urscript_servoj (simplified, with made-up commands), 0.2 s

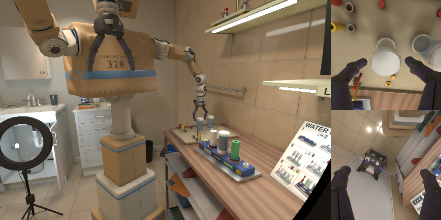R joints 134 28 -95 120 -83 41 93, 293 -186 1301, 0 0 -100, 0 100 0, 126, tips 0 -74 146, 0 74 147. L joints 70 99 -134 85 -26 7 -30, 66 650 913, 0 0 -100, 33 94 0, 70, tips 0 44 145, 0 -43 146. Torso joints 688. Base. Camera 815 -481 1286, -69 69 -22, 71 70 -2
right: servoj([2.3377, 0.4805, -1.6622, 2.0888, -1.4562, 0.7199, 1.6205])
right: rq_move(0)
right: set_thumb([0.000, -0.074, 0.146])
right: set_index([0.000, 0.074, 0.147])
left: servoj([1.2186, 1.7359, -2.3377, 1.4879, -0.4516, 0.1296, -0.5292])
left: rq_move(113)
left: set_thumb([0.000, 0.044, 0.145])
left: set_index([0.000, -0.043, 0.146])
set_torso([0.688])
set_base([0.000, 0.000, 0.0000])

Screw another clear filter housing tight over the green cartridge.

right: servoj([2.3375, 0.4800, -1.6624, 2.0878, -1.4564, 0.7201, 1.6202])
left: servoj([1.2190, 1.7373, -2.3365, 1.4896, -0.4527, 0.1281, -0.5305])
left: rq_move(124)
left: set_thumb([0.000, 0.038, 0.145])
left: set_index([0.000, -0.038, 0.146])
set_base([0.000, 0.000, -0.0001])
